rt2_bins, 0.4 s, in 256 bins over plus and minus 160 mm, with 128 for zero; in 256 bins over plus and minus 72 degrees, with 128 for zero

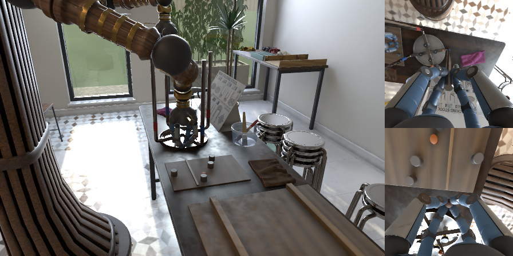R 573 -66 97, 1 0 -100, -77 64 0, 15, tips 0 -18 178, 18 0 178, 0 17 178, -17 0 178. L 571 314 423, 0 0 -100, -82 57 0, 14, tips 0 16 179, 17 1 179, 0 -17 180, -17 0 179. Base. Camera 301 -1199 685, 24 88 -40, 96 -26 1

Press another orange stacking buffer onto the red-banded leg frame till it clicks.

0 124 194 132 128 128 126 255 128 128 128 128 128 128 128 128 128 128 128 128 128 128 128 128 128 128 255 128 128 128 128 128 128 128 128 128 128 128 128 128 128 128
